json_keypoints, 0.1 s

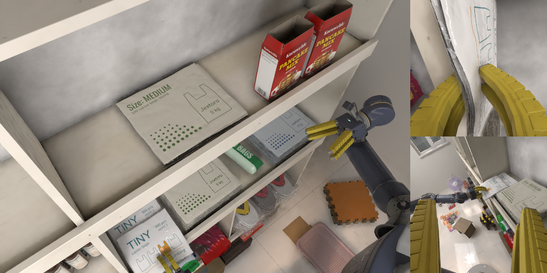R 393 -244 437, 45 85 -28, 72 -53 -44, 110. L 668 290 42, 94 -26 -23, 22 -6 97, 3. Camera 343 465 1352, 34 -46 -82, -80 -60 1
{"right": {"points": [339.0, -345.4, 470.7, 346.5, -209.2, 465.8, 440.4, -278.6, 408.4]}, "left": {"points": [555.0, 321.1, 69.1, 670.1, 289.1, 53.1, 665.1, 290.4, 30.8]}}

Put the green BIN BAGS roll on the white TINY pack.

{"right": {"points": [339.0, -345.4, 470.7, 346.6, -209.2, 465.9, 440.6, -278.6, 408.4]}, "left": {"points": [555.0, 321.0, 72.1, 669.8, 289.2, 54.7, 665.4, 290.3, 35.2]}}
